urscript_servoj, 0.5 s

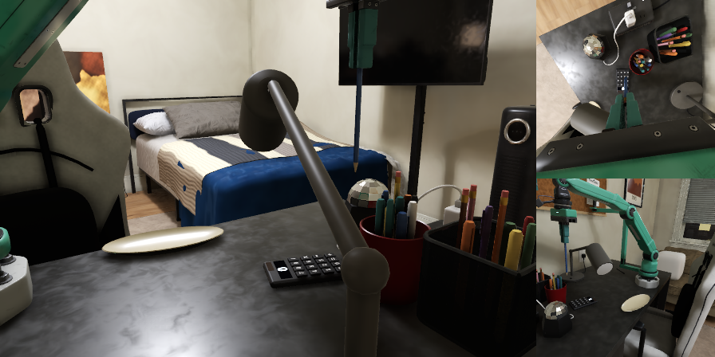R joints 22 38 44 98 -16, 523 -211 328, 0 0 -100, -11 -99 0, 6. Camera 133 -602 300, 50 83 -25, 85 -52 -2
servoj([0.3837, 0.6633, 0.7609, 1.7175, -0.2756])
rq_move(241)

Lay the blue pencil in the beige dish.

servoj([0.1433, 0.5127, 1.0784, 1.5171, -0.0267])
rq_move(239)
